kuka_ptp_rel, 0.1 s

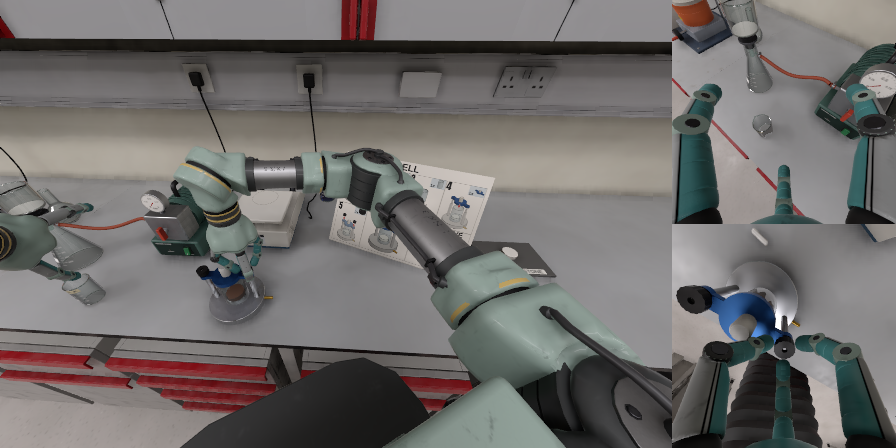R joints 93 9 -85 88 -127 117 -29, 491 23 138, 0 0 -100, -35 -94 0, 29, tips 0 -22 145, 19 13 145, -20 10 145. L joints 93 60 -85 114 -164 91 -15, 626 355 240, 79 19 -58, 48 -78 41, 142, tips 0 82 147, 71 -41 147, -71 -41 147. Torso joints 406. Base. Head -24 40. Camera 105 -32 552, 70 -31 -64, -41 -91 0

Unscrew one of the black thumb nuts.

R: PTP_REL {A1 -1.48, A2 -0.24, A3 2.03, A4 -0.10, A5 -3.09, A6 2.68, A7 11.11}
R: GRIP(34.0)
R: SET_index({index_x 1.4, index_y -0.6, index_z 0.6})
R: SET_middle({middle_x -0.8, middle_y 1.3, middle_z 0.5})
